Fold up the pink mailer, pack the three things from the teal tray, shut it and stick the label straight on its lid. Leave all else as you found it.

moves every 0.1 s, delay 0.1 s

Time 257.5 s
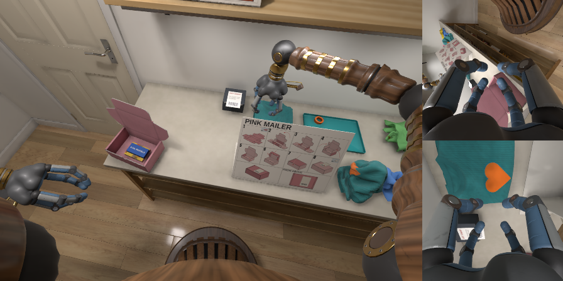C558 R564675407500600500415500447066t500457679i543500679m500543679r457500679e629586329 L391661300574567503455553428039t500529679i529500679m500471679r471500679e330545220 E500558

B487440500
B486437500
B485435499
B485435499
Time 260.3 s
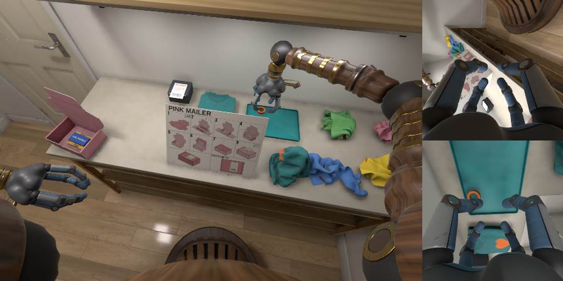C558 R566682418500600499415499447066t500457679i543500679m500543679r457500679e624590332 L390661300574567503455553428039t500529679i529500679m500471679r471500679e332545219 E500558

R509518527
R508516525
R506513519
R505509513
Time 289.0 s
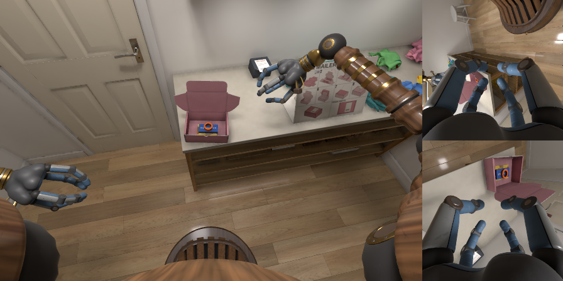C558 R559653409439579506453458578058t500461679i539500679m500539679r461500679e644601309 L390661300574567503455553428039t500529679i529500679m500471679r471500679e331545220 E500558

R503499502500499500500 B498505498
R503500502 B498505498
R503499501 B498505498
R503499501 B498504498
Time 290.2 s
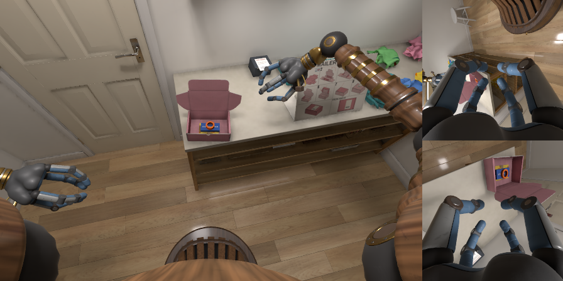C558 R562653412439579505453458577058t500461679i539500679m500539679r461500679e643600311 L390661300575567503456553428039t500529679i529500679m500471679r471500679e332545220 E500558

hold
R501499499
hold
hold
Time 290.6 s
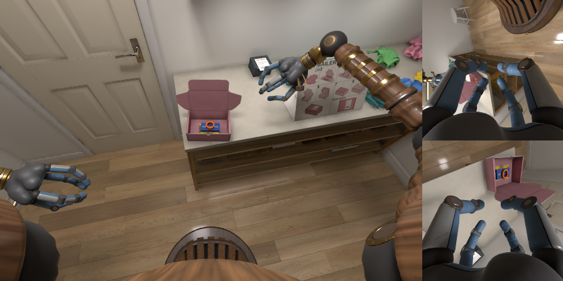C558 R562653412439579505452458577058t500461679i539500679m500539679r461500679e642600311 L390661300574567503455553428039t500529679i529500679m500471679r471500679e331545220 E500558

R491505503500500501500 L506498509
R480511507500500503500 L511497521
R471516511499500504500 L516496533e494503535
R470517512499501504500 L519494541e494502542
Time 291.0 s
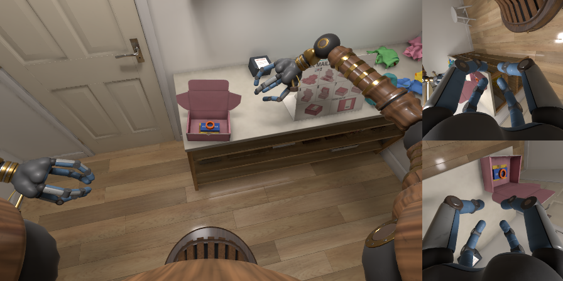C558 R556656415437577504453457577058t500461679i539500679m500539679r461500679e639602314 L393660307575567503456553428039t500529679i529500679m500471679r471500679e330546224 E500558

R474515510500501503500 L522493547499500500500e495504548
R482509506 L525493550e495514544
R491504501 L526492551e497521542
R498500498500500501500 L526492551e499524542
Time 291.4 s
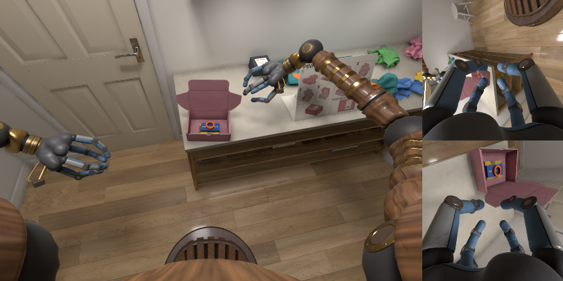C558 R545662418434575504455456578058t500461679i539500679m500539679r461500679e632607318 L403658328575566501455552427039t500529679i529500679m500471679r471500679e328549242 E500558

R502499498 L527493551500500500500e501525543
L527492552e504525546
L526493553e506525545
L525493552e510517549
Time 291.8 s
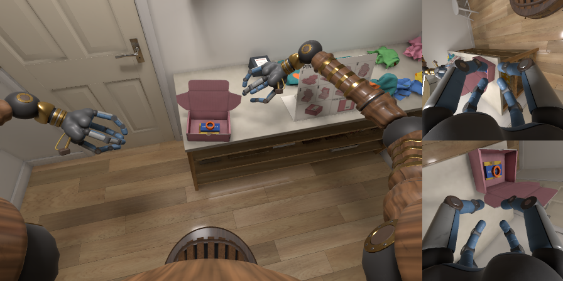C558 R545663418433575504455456578058t500461679i539500679m500539679r461500679e632608318 L414655352575566500455551427039t500529679i529500679m500471679r471500679e329560261 E500558

L525493551500499501500e514508553
L526492551e517505554
L526492552e521507553
L526492552500500500500e522515549
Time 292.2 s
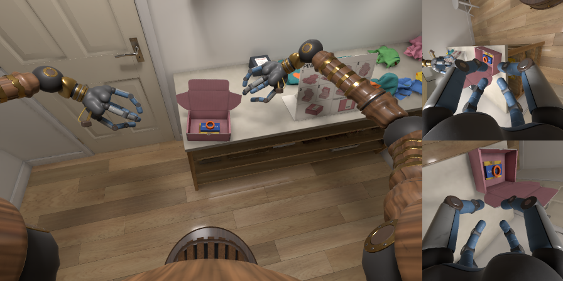C558 R545661418434575504455456578058t500461679i539500679m500539679r461500679e632607318 L425652375574567500454550426039t500529679i529500679m500471679r471500679e334563283 E500558

L525493552e525521548
L525494551e528518547
L525492552e532509548
L526494550500499500500e535506547
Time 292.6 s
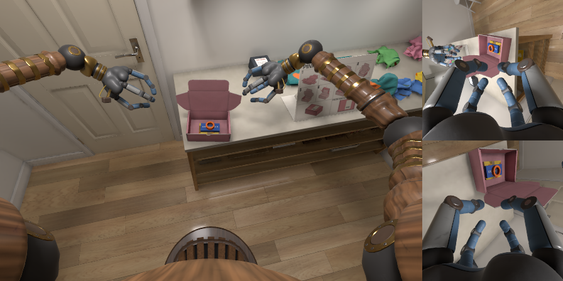C558 R545662418434575504455456578058t500461679i539500679m500539679r461500679e632607318 L436650398574567499454550426039t500529679i529500679m500471679r471500679e345570303 E500558

L531497543e536506544
L536499535e534513536
L537502522e527518525
L536506510
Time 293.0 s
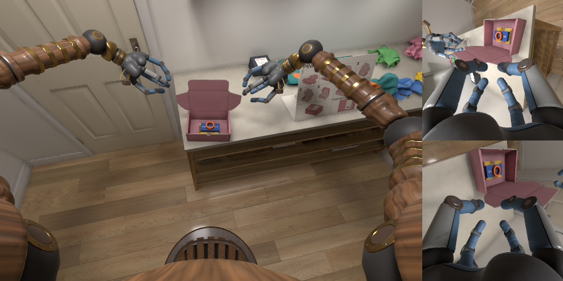C558 R545662417433575504455456578058t500461679i539500679m500539679r461500679e632607317 L450648416575567498454549426039t500529679i529500679m500471679r471500679e359573321 E500558

L528506504
L520503502
L510501501
hold
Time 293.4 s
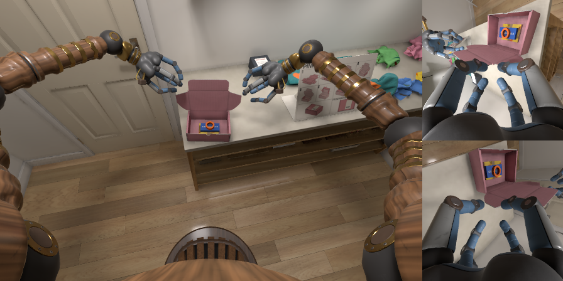C558 R545662417433575504455456578058t500461679i539500679m500539679r461500679e632607317 L461651419574567499454549426039t500529679i529500679m500471679r471500679e366577327 E500558

hold
hold
hold
hold
L499499498
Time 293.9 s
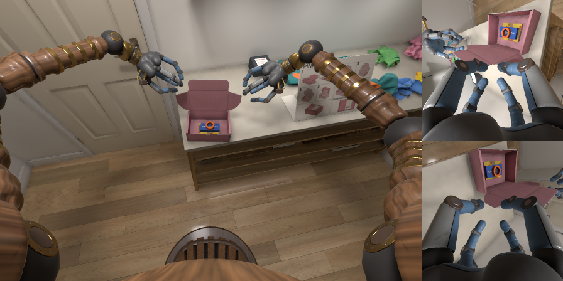C558 R545662417433575504455456578058t500461679i539500679m500539679r461500679e632607317 L461651419574567499455550426039t500529679i529500679m500471679r471500679e366577327 E500558

hold
hold
hold
L509502499
L517505500
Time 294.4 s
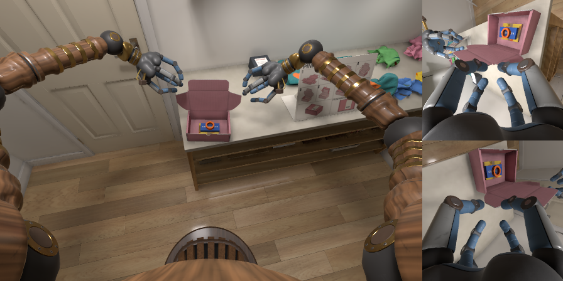C558 R545662418433575504455456578058t500461679i539500679m500539679r461500679e632607317 L461651419574567499455550426039t500529679i529500679m500471679r471500679e366577327 E500558

L521505500e514502511
L521504500501500500500t500498500i499500500m500502500r502500500
L519504499501501500500t500497499i495500498m500505498r505500498
L516504498500502500500t500498500i497500500m500502500r502500500
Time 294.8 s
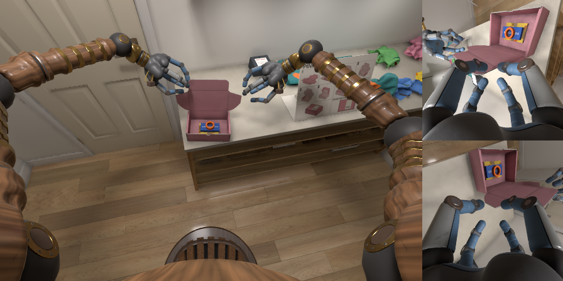C558 R545662417433575504455456578058t500461679i539500679m500539679r461500679e632607317 L469653420574567499455550426038t500529679i529500679m500471679r471500679e370578330 E500558

L514503499500502500500t500498499i497500499m500503499r503500499
R498499499 L513502499500502500500t500494497i492500496m500508496r508500496
R489502499501501498500 L509501498t500496501i496500501m500503501r504500501
R480504499501503497500 Lm500501502
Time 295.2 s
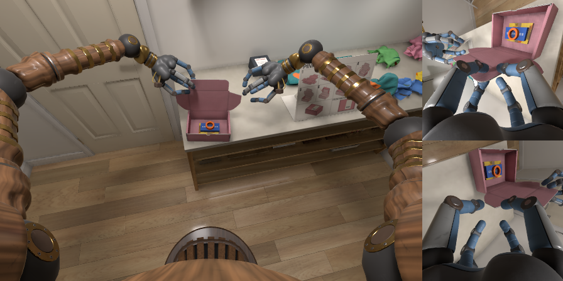C558 R545662418433575504455456578058t500461679i539500679m500539679r461500679e632607317 L476655420574567497452550428028t500524677i523500677m500476677r477500677e374580333 E500558

R476504499500503497500e490496511 Lt500499502i499500502m500500502r501500502
R476504499500502497500 Lt500495500i495500500m500504500r505500500
R478503500500502497500 Lt500494500i494500500m500505500r506500500
R480502500500503497500 Lt500495500i495500500m500505500r505500500
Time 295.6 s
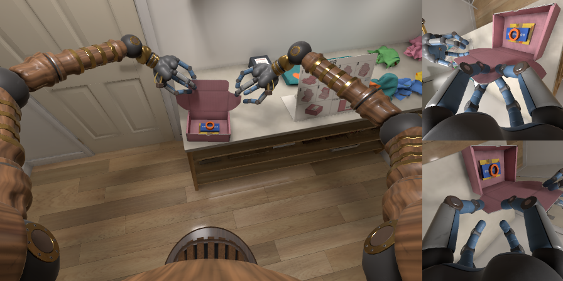C558 R535665418437578506456458579058t500461679i539500679m500539679r461500679e629606320 L477655419574567497452550428023t500521679i520500679m500478679r480500679e374580333 E500558

R481501500500503497500 Lt500495500i494500500m500505500r506500500
R482501499500502498500 Lt500495500i494500500m500505500r506500500
R489500499 Lt500494500i494500500m500505500r506500500
R496499499 Lt500500499i499500499m500506500r501500499
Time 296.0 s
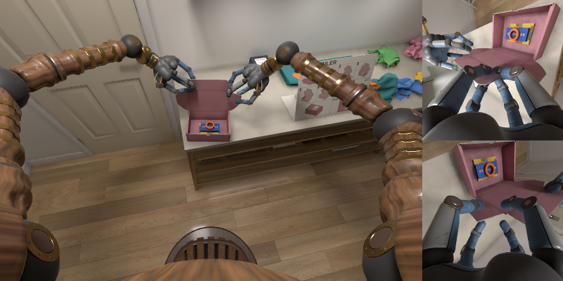C558 R527666418441580508457460581058t500461679i539500679m500539679r461500679e625605324 L477656419574567497452550428010t500514679i514500680m500484679r486500680e374580333 E500558

Lt500494496i490500494m501508495r510501494
Lt500486491i478500486m501519487r522501486
Lt500478486i469499478m501527479r531501478
Lt500478486i468499477m501529479r532501477
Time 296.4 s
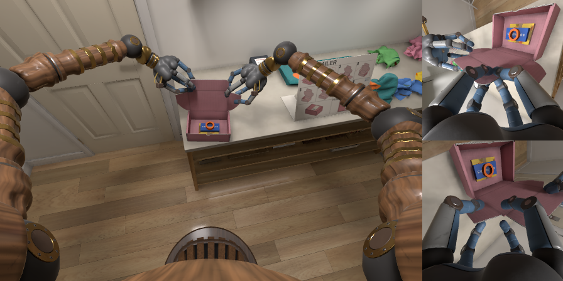C558 R526666418441580508457460581058t500461679i539500679m500539679r461500679e625606324 L477656419574567497452550428005t500512679i512501679m499488678r488499679e374580333 E500558

Lm501528480
Lr531502478
R500499499499502500500e498496504
R499500498496509500500
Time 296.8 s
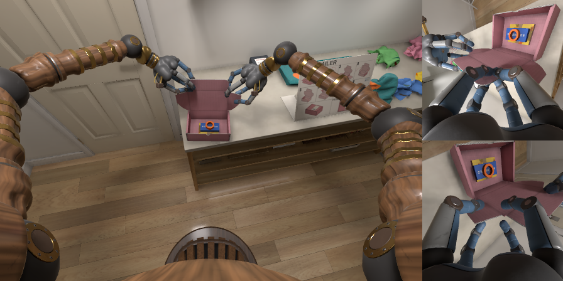C558 R526666418441580508458460581058t500461679i539500679m500539679r461500679e625606324 L477656419574567497452550428003t500511678i511500679m499488678r489499678e374580333 E500558

R499500498492516501500
R498500498491519502500
R498500498491520502500
R498500495492520504500e504503495
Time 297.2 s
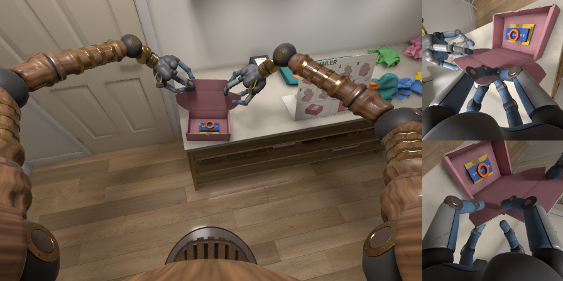C558 R525666418442580513480470593058t500461679i539500679m500539679r461500679e627605323 L477655419574567497452550428003t500511678i511501679m499488678r489499678e374580333 E500558

R499499492493521505500
R500498490494521505500
R499498490494521506500
R498498491495521508500i500502500r500498500 Lr531504478
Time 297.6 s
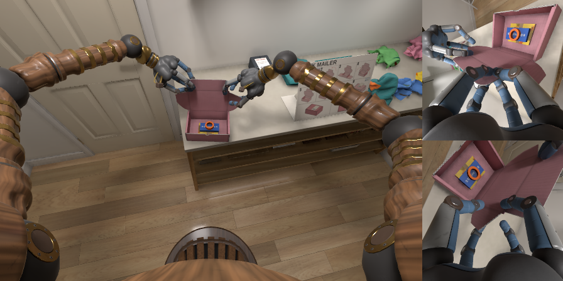C558 R525666416442578523512480597058t500461679i539497679m500539679r461502679e631607318 L477655419574567497452550428003t500511678i511501679m499488678r489499678e374580333 E500558

R496499491496521509500i500504500r500497500e506516483
R495499491496521510500i500505500r501495500e505518482 L500499499
R495498491496521511500i500506500
R494499492497520512500i501506501r501494500
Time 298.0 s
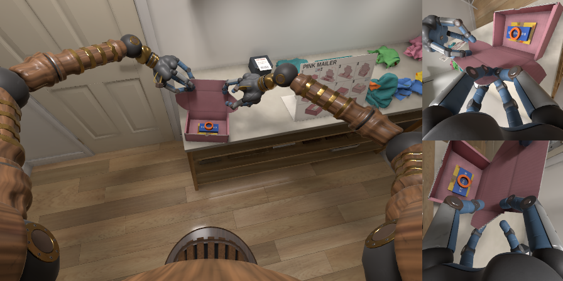C558 R523666413442572537544490589058t500461679i538497678m500539679r461503679e635613310 L477655420574567497452550428003t500511678i511501679m499488678r489499678e374580333 E500558

R492500494497518513500i501507501
R491501494497517514500i502507501
R491501495498517514500r500494500
R492502496499516515500i504505501e482540471
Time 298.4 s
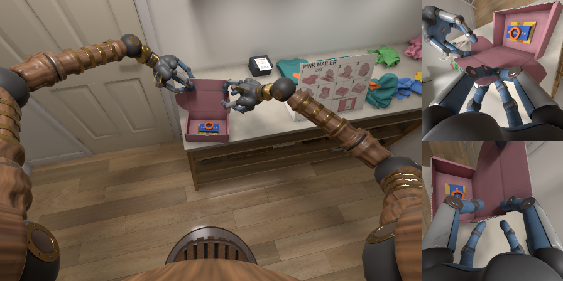C558 R520665411440563550567504574058t500461679i536500678m500539679r462501679e632628299 L476655420574567497452550428003t500511678i510500678m499488678r489499678e374580333 E500558

R493503496501513517500i505504501 L501499498501500500500
R495504497502512518500i505503501
R495503497501512517500i505502501
R496502498501507511500
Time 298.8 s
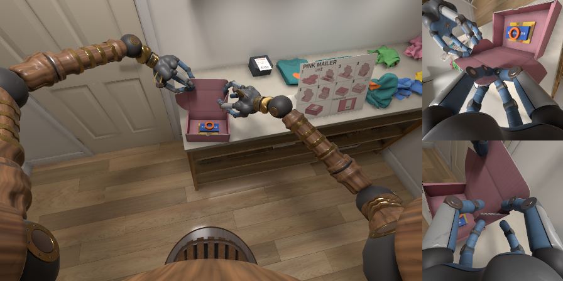C558 R518666410438547563577522560058t500461679i539502679m500539679r461498679e624646284 L477655420574567497452550428003t500511678i510500678m499488678r489499678e374580333 E500558

R499501500500500501500i503501501r500499500
R506498503500487483500i502500501e511479531
R511495505500476468500i501499501r500501500e512465553
R511493505501473470500i500498501e513458554
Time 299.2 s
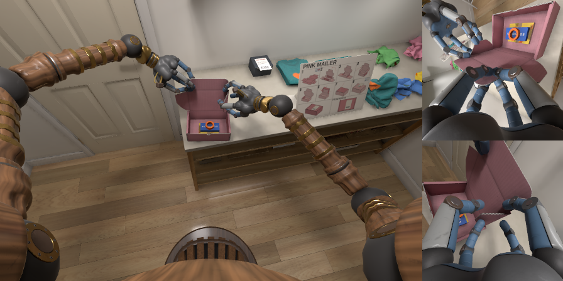C558 R519666411438554558573513567058t500461679i541503679m500539679r461497679e621648284 L477655420574567497452550428003t500511678i510500678m499488678r489499678e374580334 E500558

R509495505502476479500i500498500r500502500 L500499499i470498478m502528480r531505478
R508496505503478485500i498498499
R507496505503480487500r500501500
R506493504504483492500r500501500
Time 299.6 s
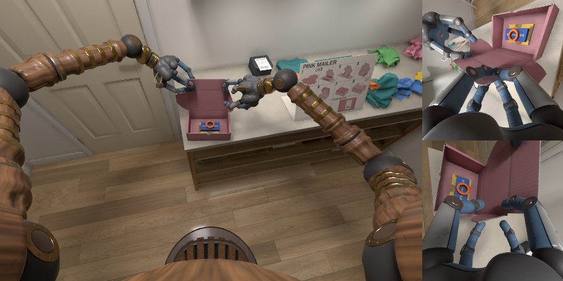C558 R523666413441571538546491588058t500461679i540501679m500539679r461499679e627631301 L477655419574567497452550428003t500511678i510500678m499488678r489499678e374580333 E500558

R504489502505487497500
R503487501506489500500i499500500
R503488501506488500500e502491506
R509491503509483499500e502489508
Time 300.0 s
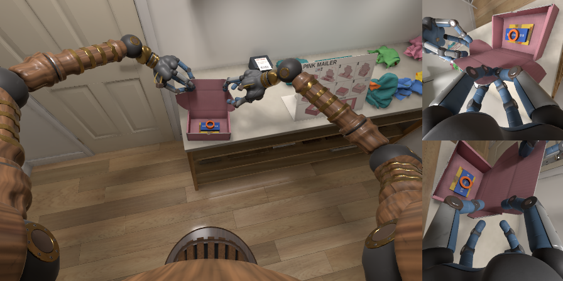C558 R524661414437571531526482595058t500461679i539500679m500539679r461500679e629624307 L477655419574567497452550428003t500511678i510500678m499488678r489499678e374580333 E500558

R514494504512477497500
R517497504513473497500
R516497504514472497500
R516496504514473496500
